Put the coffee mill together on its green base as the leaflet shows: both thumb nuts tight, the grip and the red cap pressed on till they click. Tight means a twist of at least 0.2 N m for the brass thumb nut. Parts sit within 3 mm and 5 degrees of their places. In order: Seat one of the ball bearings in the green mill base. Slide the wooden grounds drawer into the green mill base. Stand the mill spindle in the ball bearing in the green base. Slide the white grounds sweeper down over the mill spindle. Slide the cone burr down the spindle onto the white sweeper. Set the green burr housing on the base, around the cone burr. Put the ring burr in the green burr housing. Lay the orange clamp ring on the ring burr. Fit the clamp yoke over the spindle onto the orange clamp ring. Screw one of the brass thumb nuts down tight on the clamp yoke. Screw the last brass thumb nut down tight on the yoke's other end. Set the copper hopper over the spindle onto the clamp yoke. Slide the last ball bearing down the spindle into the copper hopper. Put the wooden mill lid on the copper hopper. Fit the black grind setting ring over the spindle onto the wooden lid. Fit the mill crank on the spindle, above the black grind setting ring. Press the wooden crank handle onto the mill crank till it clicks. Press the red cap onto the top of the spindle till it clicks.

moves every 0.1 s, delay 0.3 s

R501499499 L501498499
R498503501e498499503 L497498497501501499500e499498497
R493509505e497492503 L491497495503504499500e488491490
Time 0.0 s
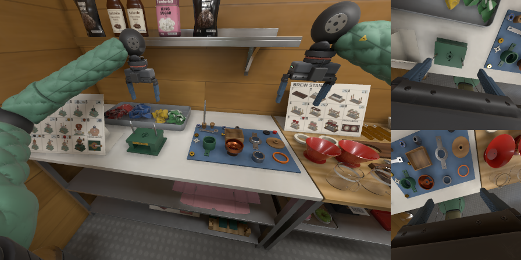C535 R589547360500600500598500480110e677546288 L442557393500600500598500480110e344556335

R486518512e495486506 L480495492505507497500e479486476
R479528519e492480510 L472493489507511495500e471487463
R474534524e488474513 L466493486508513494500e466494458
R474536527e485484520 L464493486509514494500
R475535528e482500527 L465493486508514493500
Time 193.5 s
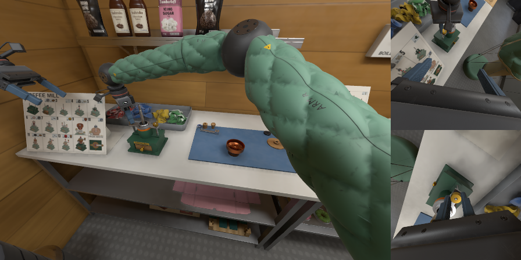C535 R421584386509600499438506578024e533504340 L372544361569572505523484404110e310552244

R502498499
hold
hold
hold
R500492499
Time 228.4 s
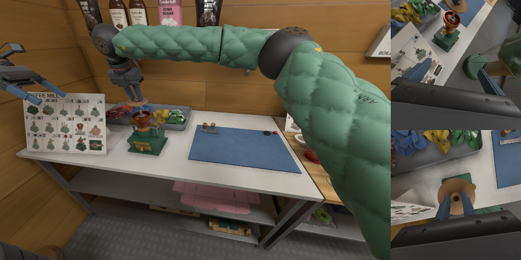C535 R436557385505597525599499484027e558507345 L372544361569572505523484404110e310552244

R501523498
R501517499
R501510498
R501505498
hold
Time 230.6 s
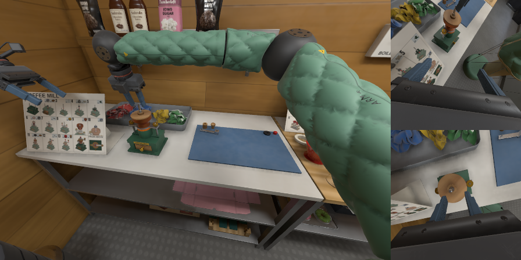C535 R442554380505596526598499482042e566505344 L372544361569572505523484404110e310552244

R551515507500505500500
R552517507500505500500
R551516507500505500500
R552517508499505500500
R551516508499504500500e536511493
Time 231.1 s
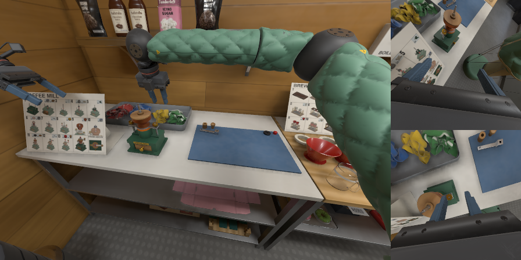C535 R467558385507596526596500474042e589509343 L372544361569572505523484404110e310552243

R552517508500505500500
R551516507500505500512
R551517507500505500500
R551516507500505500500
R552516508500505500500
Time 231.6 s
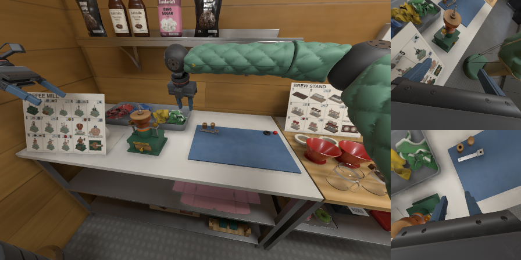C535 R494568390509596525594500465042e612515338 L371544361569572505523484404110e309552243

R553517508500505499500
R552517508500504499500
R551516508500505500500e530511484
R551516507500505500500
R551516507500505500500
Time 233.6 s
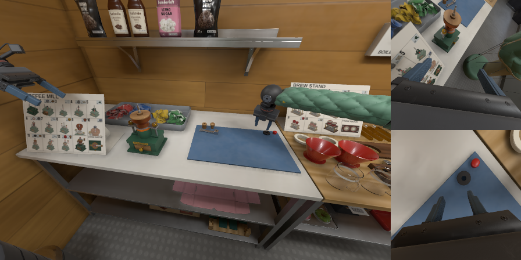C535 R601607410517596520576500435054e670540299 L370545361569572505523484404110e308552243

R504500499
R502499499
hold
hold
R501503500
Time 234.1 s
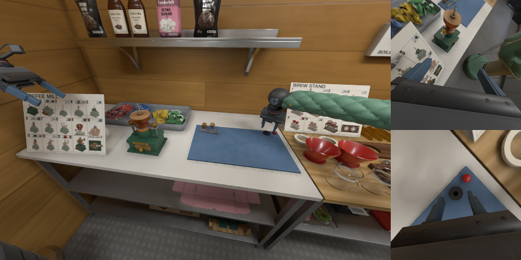C535 R608609412518597519575500434054e671542298 L370545361569572505523484404110e308552243

R502509501
R502515501
R502516501
R502512501
R501507500
R500501499501500501500
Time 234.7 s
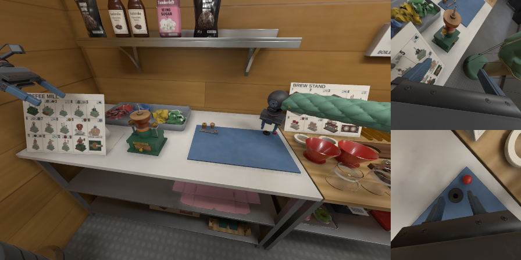C535 R609614412518597519575500434054e671544299 L370545361569572505523484404110e308552243

R500499499
R501499499
hold
R501499499500500500474
hold
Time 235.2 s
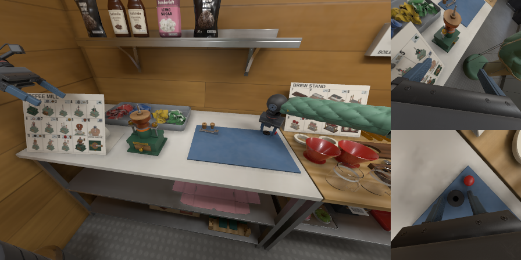C535 R609617413517597520575501434054e671545299 L370545361569572505523484404110e308552243

hold
hold
hold
hold
hold
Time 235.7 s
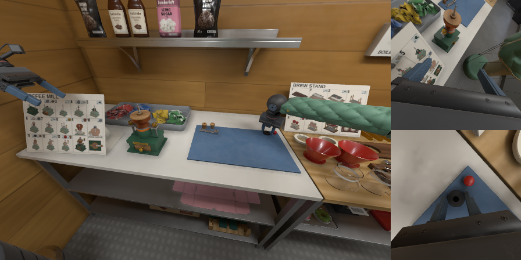C535 R609617413517597520575500434038e671546299 L370545361569572505523484404110e308552243

hold
R499492499
R496486498
R486479497500499500500
R474477495500497500500e489489513
R461478494500496500500e485489518
R453480492500496500500e482489521
R451481492500496500500
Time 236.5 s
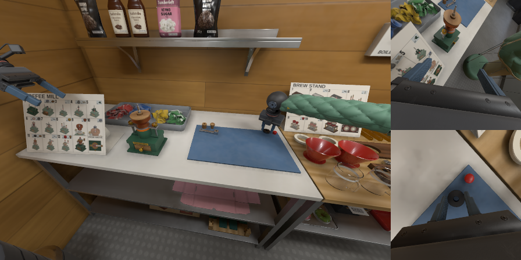C535 R605611412517597520576501435038e670542300 L370544361569572505523484404110e308552243

R450481492500495500500
R451480492500495500500
R450480491500495501500
R449480491500495501500
R450481492500495500500e472488525
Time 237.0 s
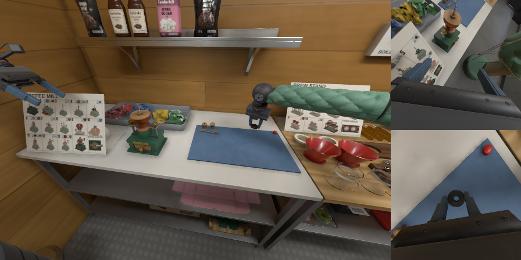C535 R580601408516596521581500441038e661536310 L370544361569572505523484404110e309552243

R450480492500495500500
R450479492500495500500
R452481491500496501500
R450481491500495501500
R451481492500495500500
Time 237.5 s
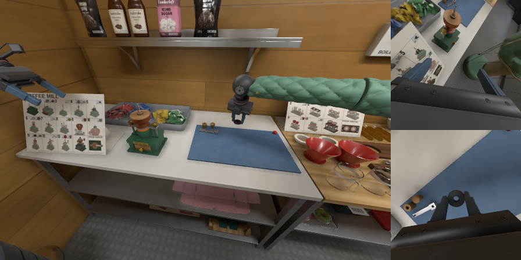C535 R553591404514596523586500449038e648529321 L371544361569572505523484404110e309552243

R449480492500495500500e462486523
R449480492500495500500
R450479491500495501500
R451480491500495501500
R451480492500495500500
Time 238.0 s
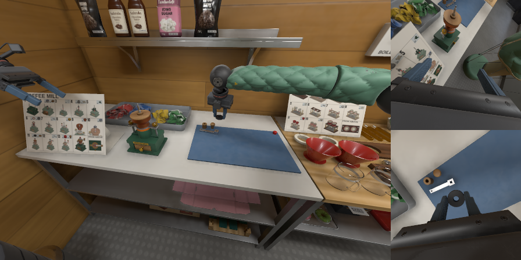C535 R526581400511597524590500456038e631522331 L371544361569572505523484404110e309552243

R451481492500496500500
R450480491501495501500
R451480492501495501500
R450480491500495500500
R451481492500495500500
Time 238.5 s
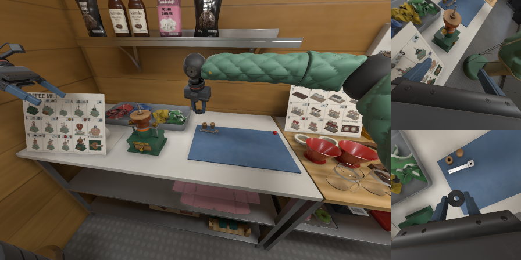C535 R499571395509597524593500464038e611517339 L371544361569572505523484404110e309552243

R451481491500495500500e452489510
R450480491501495501500
R450479491501496501500
R451480492500496500500
R450481492500495500500
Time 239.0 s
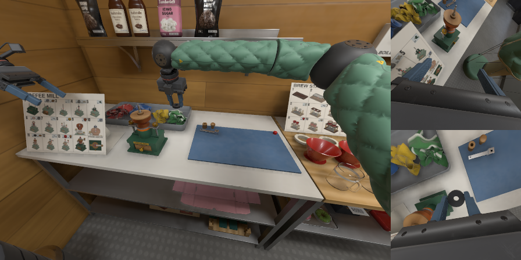C535 R472561391507597525596500473038e589510344 L371545361569572505523484404110e309552243

R450487491501495501500
R453493491501495501500
R465498493500496500500
R478500496
R489500497500499501500
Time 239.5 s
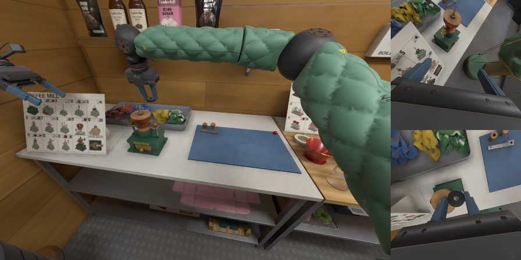C535 R446554386504597526598501481038e565507345 L372545361569572505523484404110e310552243

R496499498
R499499498
hold
hold
hold
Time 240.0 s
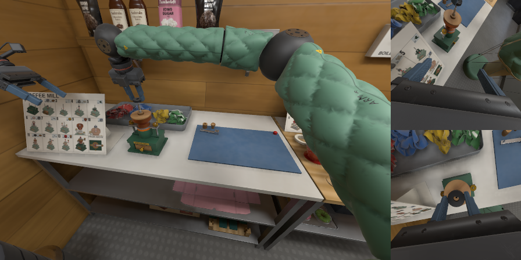C535 R437554385503597525599501484038e559507345 L372545361569572505523484404110e310552244

R501501498
R501504498
R501509498
R501513499501499499500
R501517499
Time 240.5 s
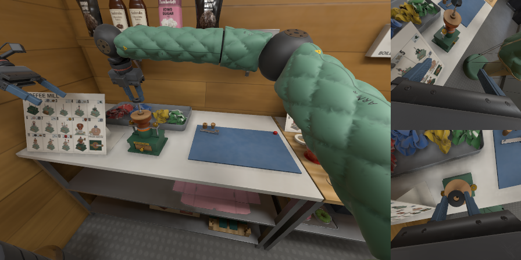C535 R436555385503597525599501484038e559508345 L372545361569572505523484404110e310552244

R501519499500500500500
R501517498
R501513498
R501508498
R501504499
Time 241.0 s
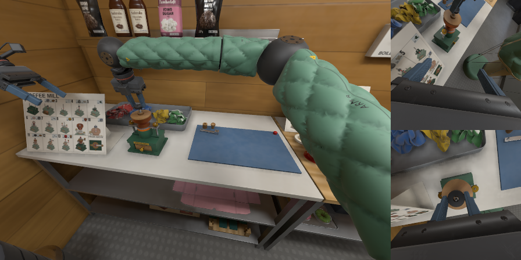C535 R436564385504597526599500485038e559512347 L372545361569572505523484404110e310552244

hold
hold
hold
R500499499500500500516
hold
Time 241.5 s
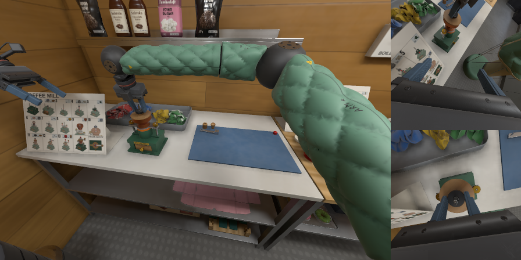C535 R436567385504597526599500485038e559513347 L372545361569572505523484404110e310552244

hold
hold
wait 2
R501496496
R500491492
R501483488
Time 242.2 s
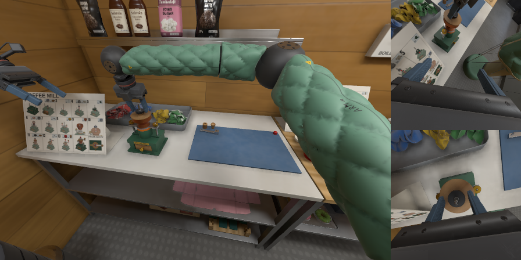C535 R436567385504597526599500485054e559514347 L372545361569572505523484404110e310552244

R503473486
R511468491
R523468500498501501500
R536480508497502501500
R545496512496502501500
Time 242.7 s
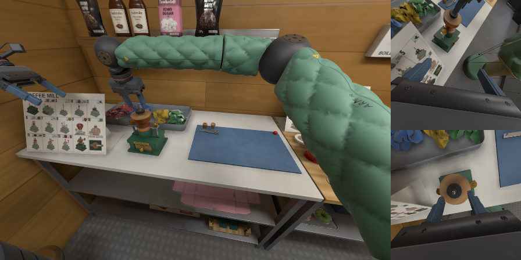C535 R438558380504597526599500485054e562508345 L372545361569572505523484404110e310552244

R547512513496502500500
R546522513497502500500
R544527511497501500486
R544527511497501501500
R546528512496502501500
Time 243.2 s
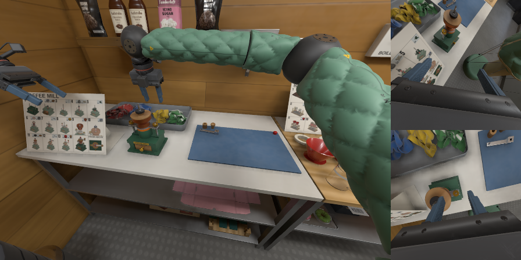C535 R459558387503598520598501481054e581512346 L372545361569572505523484404110e310552244

R544527512496502500500e530520498
R544528513497502500500
R544527512497501501500
R545528512497501501500
R545528512497502500500
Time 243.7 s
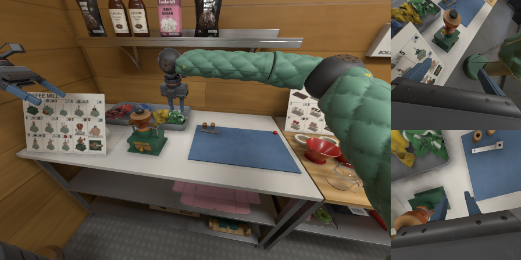C535 R482574394503599514598500479040e600522344 L371544361569572505523484404110e309552243

R545528512496502500500
R544526512496502501500
R544527512497502501500
R546528513497502501500
R545528512497501501500
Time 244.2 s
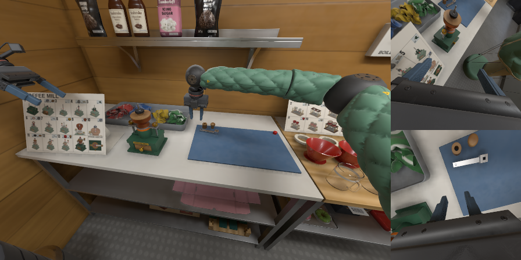C535 R505589401502600507597500476040e618533340 L371544361569572505523484404110e309552243

R543526512497501501500e517517493
R537523510498501500500
R526515507499501500500
R515508503499501500500
R507502501
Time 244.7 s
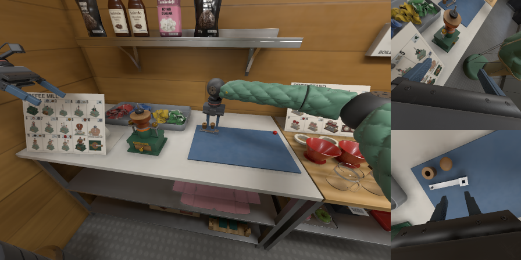C535 R528604409500600501596500473040e631543335 L371545361569572505523484404110e309552243

R503500500
hold
hold
hold
R500503499
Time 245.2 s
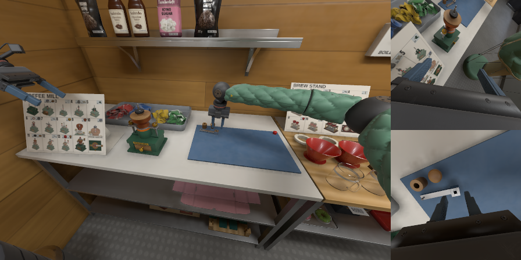C535 R532607410500600500596500473040e633544334 L371545361569572505523484404110e309552243

R500509499
R501515499
R501516499
R501512499
R500506499
R500502499
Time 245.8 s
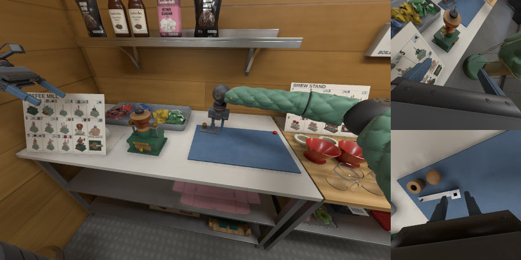C535 R532612410500600500596500473040e633548334 L371545361569572505523484404110e309552243

hold
R501499499500500501472
hold
hold
hold
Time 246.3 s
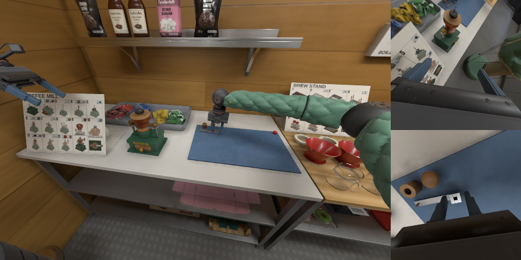C535 R532615410500600500596500473040e633549334 L371545361569572505523484404110e309552243

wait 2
R500492499
R499484498500501500500
R494475497500506500500
R488470496500511500500
R483473495500515500500
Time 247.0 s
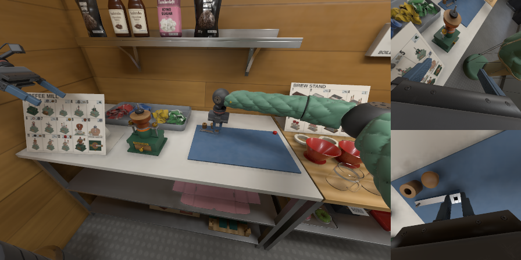C535 R531613410500600500596500472023e633548334 L371545361569572505523484404110e309552243

R481478494500518500500
R480483493500519500500
R480485493500519500500e483490508
R479485493500519500500
R479485493500519500500
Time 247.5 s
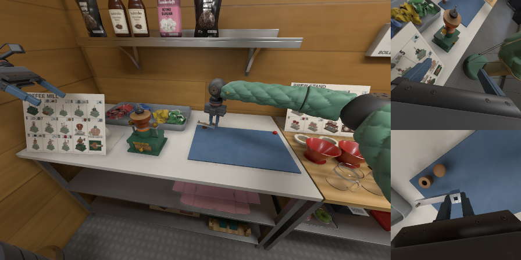C535 R524601408500600500586500450023e628541337 L371545361569572505523484404110e309552243

R479486493500519500500
R480485494501519501500
R480485494501519501500
R480485493500519500500
R479486493500519500500
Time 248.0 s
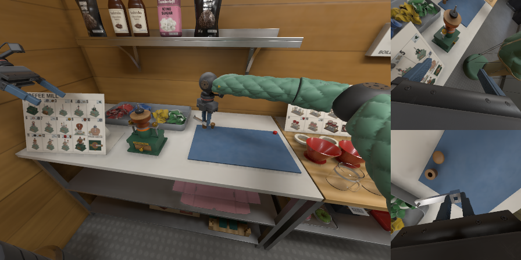C535 R512594405500600500563500422023e620535339 L371544361569572505523484404110e309552243

R478486494500519500500
R479485494500519500500
R479484493501519500500
R480485493501519501500
R480486493500519501500
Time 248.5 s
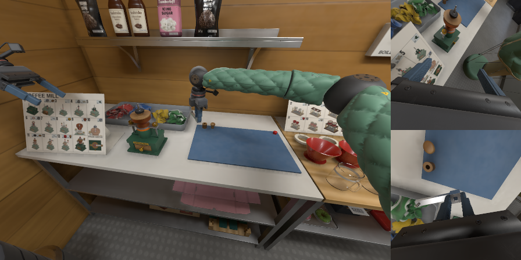C535 R500586401501600500529500404023e612530342 L371544361569572505523484404110e309552243

R480486493500519500500e477489506
R479485493500519500500e476486505
R479485493500519500500e476489505
R480485494500519500500
R479485494501519500500
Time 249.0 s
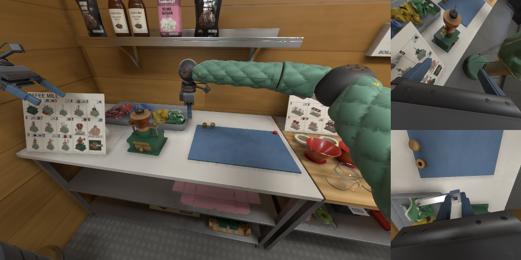C535 R490580399500600500497500400023e603523344 L371544361569572505523484404110e309552243

R479486493501519500500
R479485493500519500500
R479485493500520500500
R480486493500520500500
R480486493501519500500
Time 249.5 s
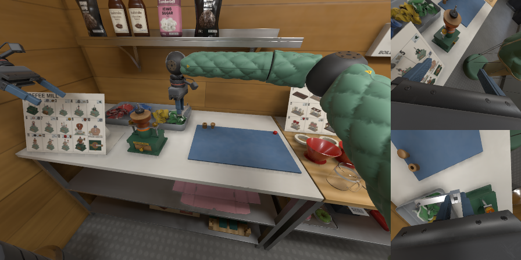C535 R477572395501600500459500409023e594517345 L371544361569572505523484404110e309552243

R480485494501519501500
R479485493500519501500
R480485493500519500500
R480485493500518500500
R479485493500519500500
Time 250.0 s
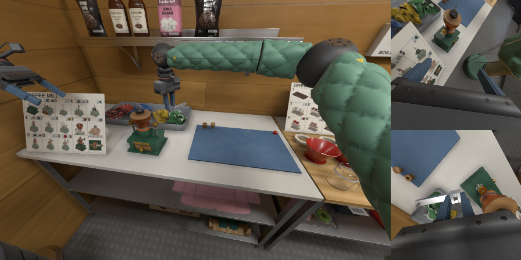C535 R467566392500600500432500427023e584510344 L371544361569572505523484404110e310552243

R480486493500519500500
R480486493501519500500
R479485493501519500500
R480485494500519500500
R480485493500519500500
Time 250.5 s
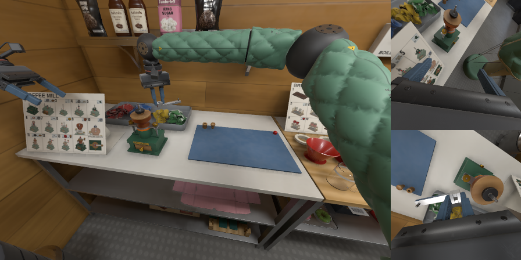C535 R456559389501600500411500455023e573503343 L372544361569572505523484404110e310552243

R480487494500519500500
R479487493500519500500
R480491493500519500500
R481495493501518500500
R486498495501514500500
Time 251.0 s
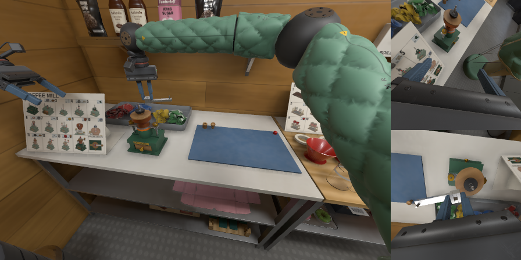C535 R445553386501600499401501489023e562497341 L372544361569572505523484404110e310552244

R492500496500509500500
R497501498
R499501498500502500500
hold
R500500498
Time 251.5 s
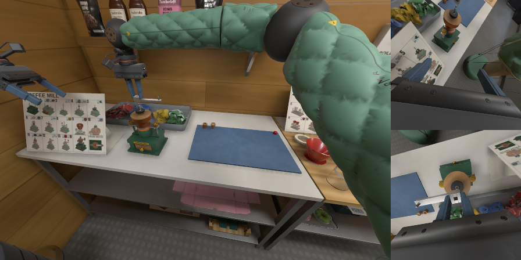C535 R437552384501600500401501515023e556495339 L372544361569572505523484404110e310552244

R501500499
hold
hold
hold
hold
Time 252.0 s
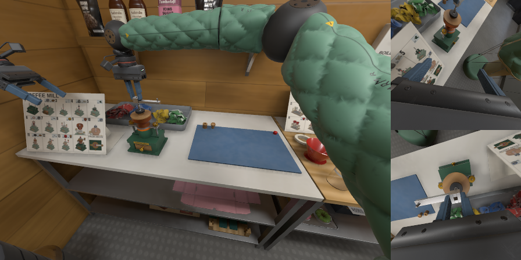C535 R437553384501600500401501516023e556495340 L372544361569572505523484404110e310552244

hold
R501498498
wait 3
R501501499
R501505499e492505502
R501510499
R501513499
R501514499
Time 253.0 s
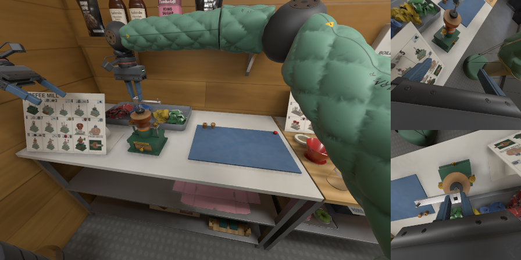C535 R437554384501600499401501516023e556495340 L372544361569572505523484404110e310552244

R501512499
R501509499
R501505498
hold
hold
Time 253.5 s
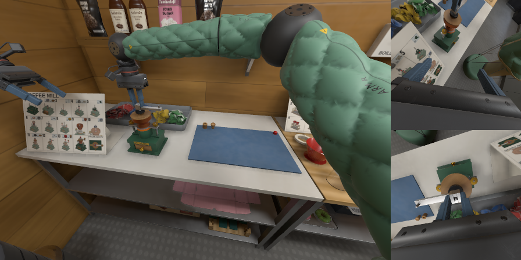C535 R437562384501600500401501516023e556498341 L372544361569572505523484404110e310552243

hold
R500498499500500500517
hold
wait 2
R501495499
R501489499
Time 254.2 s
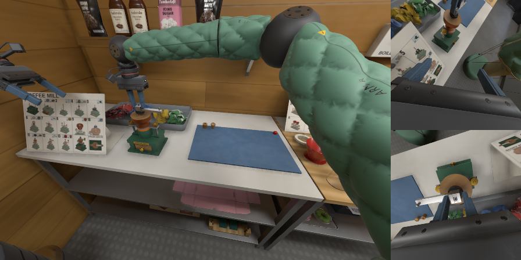C535 R436562384501600500401501516040e556498341 L372544361569572505523484404110e310552244

R502481497
R504473495500498501500
R510477488500494501500
R517489478499489500500
R524501472499485500500
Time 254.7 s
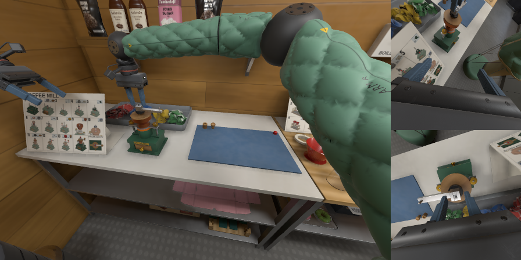C535 R437557383501600499401501515040e557495340 L372545361569572505523484404110e310552243

R530509472498482500500
R534515474498481500500
R536519479498480500500
R536521487498481499500
R537524496498481499500
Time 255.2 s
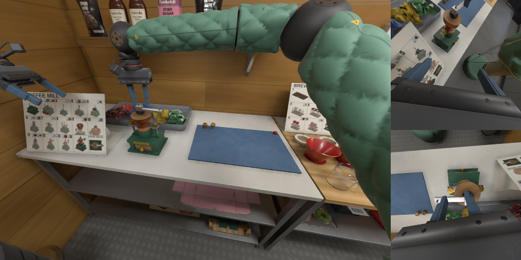C535 R448556372501600498400500490040e573496340 L372544361569572505523484404110e310552244

R536524503498481499500
R537525509498481499500
R536524514498481499500
R533523518498481499500
R533522522498480499504
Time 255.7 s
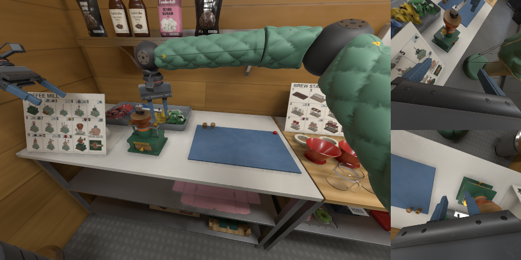C535 R467569370503600496410501456040e590507342 L371544361569572505523484404110e310552244

R532521524499481499500e512520503
R531520525499481499500
R531519526499481498500
R531519527499481498500
R530518528500481499500
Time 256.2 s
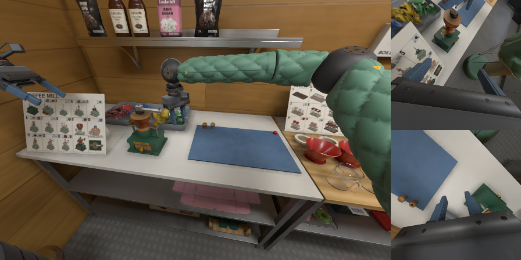C535 R484581382506600494431500427044e601518343 L371544361569572505523484404110e309552243

R531516529500481499500
R531515529500481498500
R531515530500480498500
R531515530500480498500
R532513531500481498500
